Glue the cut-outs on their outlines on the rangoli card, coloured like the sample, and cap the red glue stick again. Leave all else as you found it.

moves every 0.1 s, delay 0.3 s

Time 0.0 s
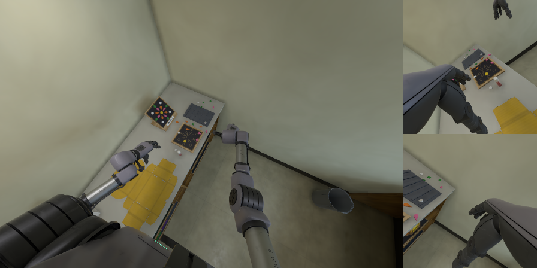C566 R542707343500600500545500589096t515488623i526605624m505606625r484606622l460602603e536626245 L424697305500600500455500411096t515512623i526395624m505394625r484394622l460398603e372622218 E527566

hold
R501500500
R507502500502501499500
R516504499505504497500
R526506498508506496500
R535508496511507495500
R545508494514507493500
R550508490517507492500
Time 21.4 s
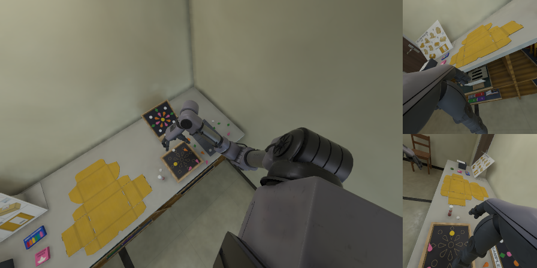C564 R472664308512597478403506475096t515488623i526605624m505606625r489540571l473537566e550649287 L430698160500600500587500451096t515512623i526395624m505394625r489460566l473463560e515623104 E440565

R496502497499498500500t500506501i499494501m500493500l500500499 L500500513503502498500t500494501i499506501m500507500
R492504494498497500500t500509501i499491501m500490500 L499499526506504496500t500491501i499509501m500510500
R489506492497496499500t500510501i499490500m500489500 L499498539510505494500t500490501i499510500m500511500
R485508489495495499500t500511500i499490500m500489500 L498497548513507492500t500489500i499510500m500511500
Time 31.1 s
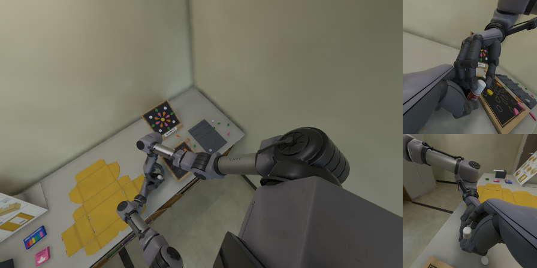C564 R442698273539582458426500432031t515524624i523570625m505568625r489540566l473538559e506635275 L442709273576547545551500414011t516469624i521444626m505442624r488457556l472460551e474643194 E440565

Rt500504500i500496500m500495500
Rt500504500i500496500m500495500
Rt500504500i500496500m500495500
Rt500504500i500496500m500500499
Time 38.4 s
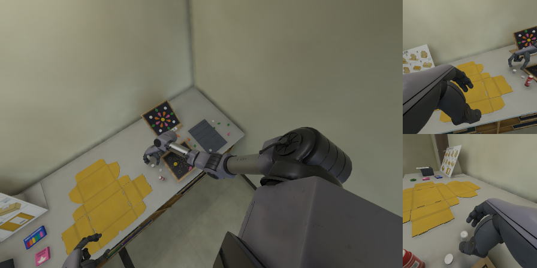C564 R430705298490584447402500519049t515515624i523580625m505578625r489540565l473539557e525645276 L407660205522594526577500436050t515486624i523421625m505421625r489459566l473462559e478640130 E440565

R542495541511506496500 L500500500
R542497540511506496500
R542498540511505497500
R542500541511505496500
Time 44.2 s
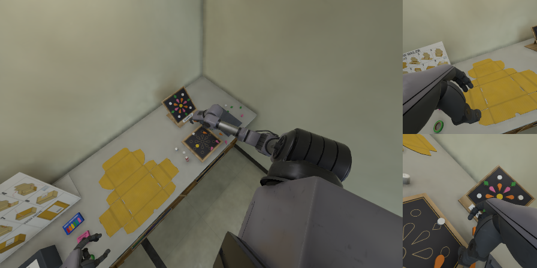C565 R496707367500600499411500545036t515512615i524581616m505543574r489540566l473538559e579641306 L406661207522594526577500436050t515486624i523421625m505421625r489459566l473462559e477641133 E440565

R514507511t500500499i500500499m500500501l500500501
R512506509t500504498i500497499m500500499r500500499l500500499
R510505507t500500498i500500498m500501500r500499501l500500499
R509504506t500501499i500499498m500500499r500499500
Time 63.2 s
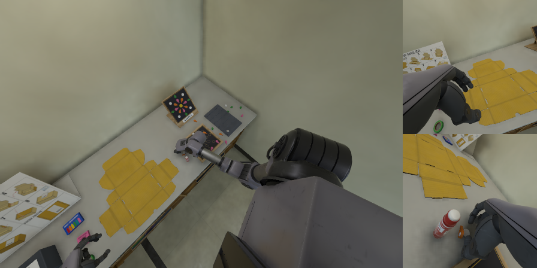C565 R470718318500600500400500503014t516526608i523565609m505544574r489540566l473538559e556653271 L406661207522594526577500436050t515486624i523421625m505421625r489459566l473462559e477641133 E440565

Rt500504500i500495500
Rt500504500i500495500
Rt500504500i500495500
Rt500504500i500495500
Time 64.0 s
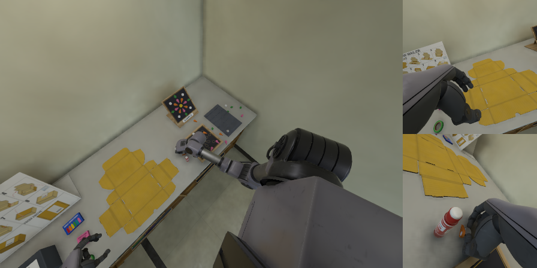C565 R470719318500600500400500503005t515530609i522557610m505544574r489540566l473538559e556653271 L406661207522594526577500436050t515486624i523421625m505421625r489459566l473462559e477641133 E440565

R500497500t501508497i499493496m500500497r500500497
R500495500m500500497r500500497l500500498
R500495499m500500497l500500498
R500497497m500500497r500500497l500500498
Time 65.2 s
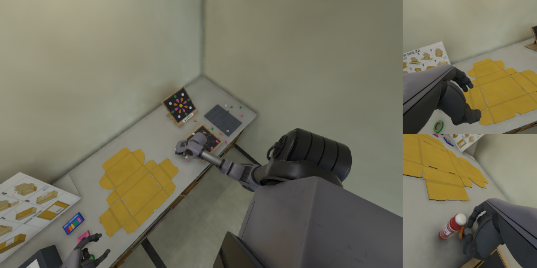C565 R471717316500600500400500503005t515530609i522557609m505544564r488542556l473539552e556653268 L406661207522594526577500436050t515486624i523421625m505421625r489459566l473462559e477641133 E440565

hold
R500489499
R501476498
R504461494500499500500
R507454489
R513465480
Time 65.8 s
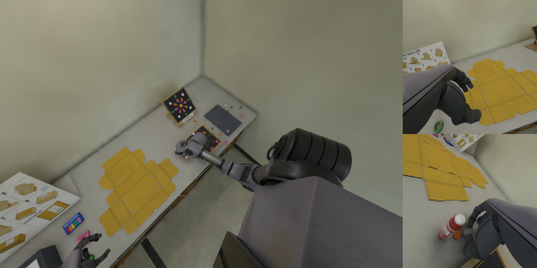C565 R471714316500600500400500503006t515530609i522557609m505545563r488543555l472540551e557653268 L406661207522594526577500436050t515486624i523421625m505421625r489459566l473462559e477641133 E440565

R516482474
R513499479
R507508489
R501508497
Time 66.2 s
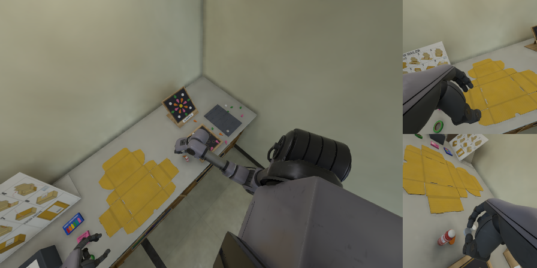C565 R475698310500600500400500503006t515530609i522557609m505545563r488543555l472540551e562652259 L406661207522594526577500436050t515486624i523421625m505421625r489459566l473462559e477641133 E440565

R500504500
hold
hold
R500499499
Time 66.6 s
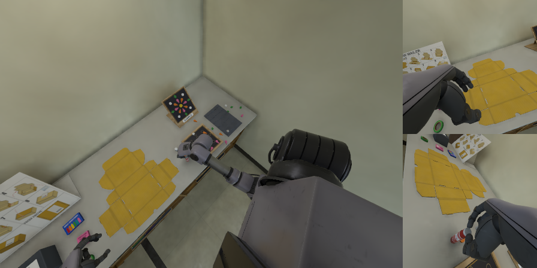C565 R477700306500600500400500503006t515530608i522557609m505545563r488543555l472540551e563652256 L406661207522594526577500436050t515486624i523421625m505421625r489459566l473462559e477641133 E440565

R500495500
R501492506
R502493514
R504500527500499500500t503509497l500501500
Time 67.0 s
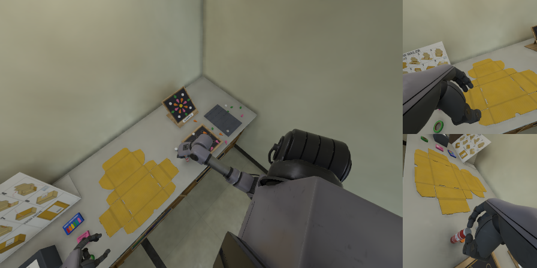C565 R477699305500600500400500502006t515530609i522557609m505545563r488543555l472540551e563652256 L406661207522594526577500436050t515486624i523421625m505421625r489459566l473462559e477641133 E440565

R506509538
R507517545
R508523546
R507524542
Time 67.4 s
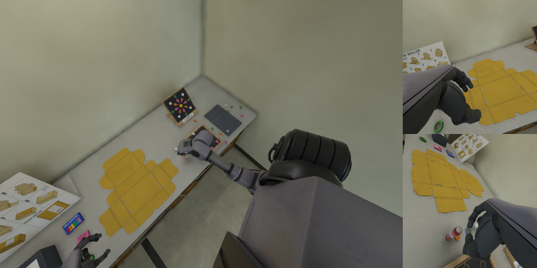C565 R478698313500600500400500501006t515530609i522557609m505545563r488543555l472540551e567652269 L406661207522594526577500436050t515486624i523421625m505421625r489459566l473462559e477641133 E440565

R506521537
R504517527
R503511516
R502507507
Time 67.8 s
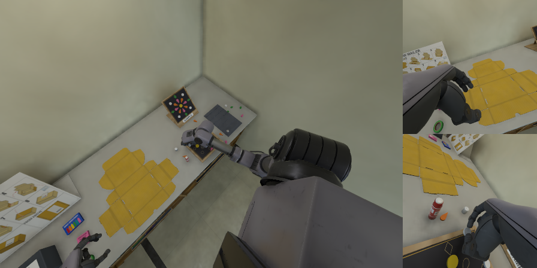C565 R481708332500600500400500501006t516530609i522557609m505545563r488543555l472541551e569650287 L406661207522594526577500436050t515486624i523421625m505421625r489459566l473462559e477641133 E440565

hold
hold
hold
hold
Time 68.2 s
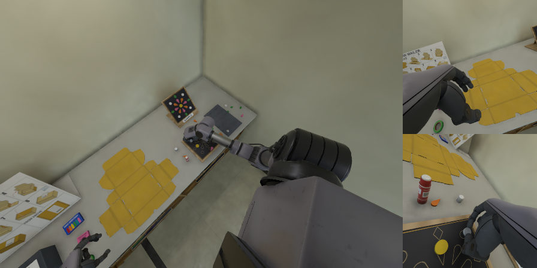C565 R482712338500600500400500501006t516530609i522557609m505545563r488543555l472541551e568649290 L406661207522594526577500436050t515486624i523421625m505421625r489459566l473462559e477641133 E440565

R499505500
R498509501
R498509501
R500508501
R501507500
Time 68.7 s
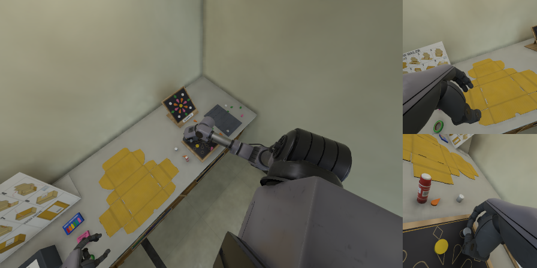C565 R482713338500600500400500502006t516530609i522557609m505545563r488543555l472541551e567649290 L406661207522594526577500436050t515486624i523421625m505421625r489459566l473462559e477641133 E440565

R500506500
hold
R500503499
hold
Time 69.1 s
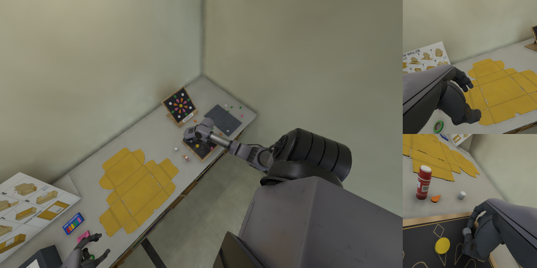C565 R482716338500600500400500502006t516530609i522557609m505545563r488543555l472541551e566649290 L406661207522594526577500436050t515486624i523421625m505421625r489459566l473462559e477641133 E440565

hold
R501502499t501504499i500496499
Rt500499500i500499500
R500501499500499500500i500501500
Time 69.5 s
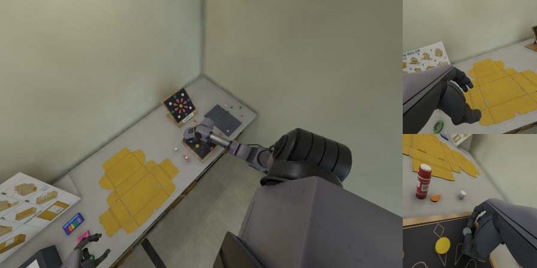C565 R482716338500600500400500502006t516530608i522557610m505545563r488543555l472541551e566649290 L406661207522594526577500436050t515486624i523421625m505421625r489459566l473462559e477641133 E440565

R501500499t500499500
R501498500t500499500i500502500
R500495499t500498500i500502500
R498488495500498500500t500495500i501508500m500499505r500498505l500498503
R496482487500494500500t500493500i501510500m500498507r500499505l501497505
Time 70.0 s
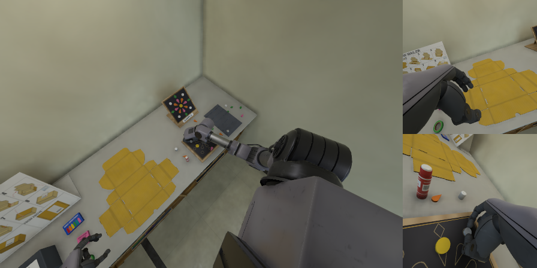C565 R482716338500600500400500501007t516529608i522558610m505545563r488543555l472541551e566649290 L406661207522594526577499436050t515486624i523421625m505421625r489459566l473462559e477641133 E440565

R491476472500487500500t499491500i501512500m500498508r500500506l501498506
R486473459500480500500t500491501i501510500m500500506r500499506l500499505
R482470450500476500500t500495500m500501504
R482474451499476500500t500499500m500501503r500499503l500500502
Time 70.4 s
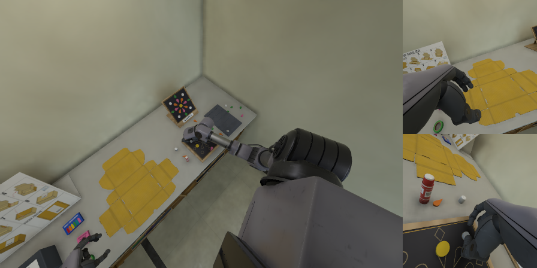C565 R481710334500600500400500494016t516523608i523566610m505543568r488541560l473538555e567650288 L406661207522594526577500436050t515486624i523421625m505421625r489459566l473462559e477641133 E440565

R486499462499481500500r500500502
R492527478499489500500t500501500r500500501
R497534490499495500500
R499526497
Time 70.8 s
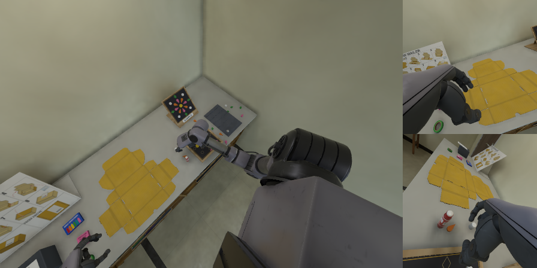C565 R474700315500600501407500463027t516518609i523574610m505543574r489540565l473538559e559652278 L406661207522594526577499436050t515486624i523421625m505421625r489459566l473462559e477641133 E440565

R500514500500500500500
hold
R500501500
hold
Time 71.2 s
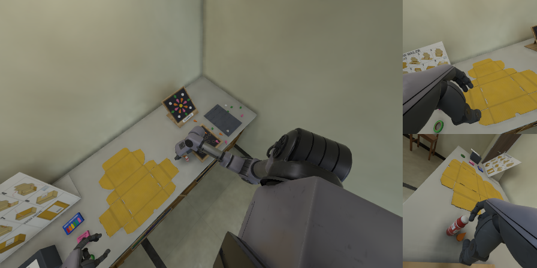C565 R473712311500600500410500456026t516518609i523574610m505544574r489540566l473538559e556653276 L406661207522594526577500436050t515486624i523421625m505421625r489459566l473462559e477641133 E440565

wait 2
R501506500t500504500i500497500
R501512499t500506500i500495500
R501514499
R500512499i500495500
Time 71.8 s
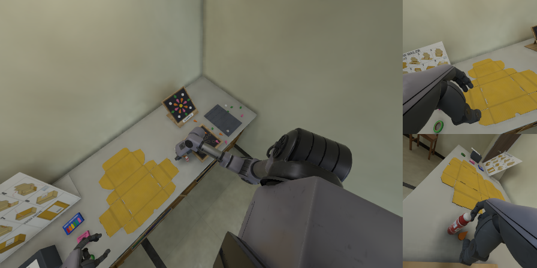C565 R473713311500600500410500457026t516518609i523574610m505544574r489540566l473538559e556653276 L406661207522594526577500436050t515486624i523421625m505421625r489459566l473462559e477641133 E440565

R500509500i500495500
R500506500t500501500i500495500
Rt500502500i500495500
Rt500503500i500495500
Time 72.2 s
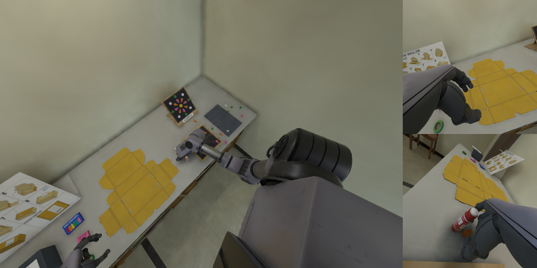C565 R473718310500600500410500457017t516524609i523568610m505544574r489540566l473538559e555653276 L406661207522594526577500436050t515486624i523421625m505421625r489459566l473462559e477641133 E440565

Rt500503500i500495500
Rt500503500i500495500
Rt500499500i500495500
R500500500i500495500
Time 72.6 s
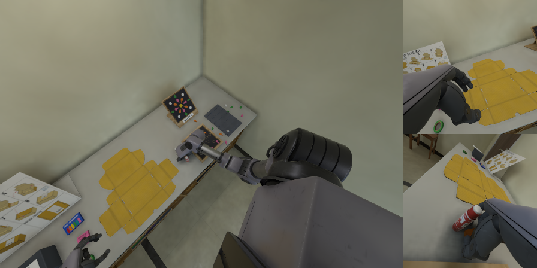C565 R473719311500600500410500457012t516526609i522562610m505544574r489540566l473538559e555653276 L406661207522594526577500436050t515486624i523421625m505421625r489459566l473462559e477641133 E440565

Ri500495500
Ri500495500
Rt500502499i500499499
Rt500506498i500497498m500500499r500500499l500500499
